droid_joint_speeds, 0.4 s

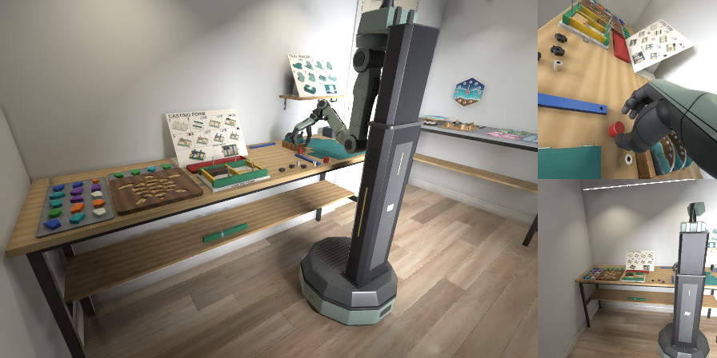R joints 7 -5 129 39 -105 -55, 423 89 66, 2 4 -100, 43 90 5, 43, tips 19 25 149, 31 87 150, 8 87 150, -14 48 80. Torso joints 676. Base. Camera -778 1112 488, 77 -50 -39, -54 -84 1

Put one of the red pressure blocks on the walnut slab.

[0.00, -0.02, -0.05, -0.01, 0.06, -0.05, 0.63, 0.000, 0.000, 0.000, 0.000, -0.003, 0.000, 0.000, 0.000, 0.000, 0.000, 0.000, 0.000, 0.000, 0.000, 0.000, 0.000]
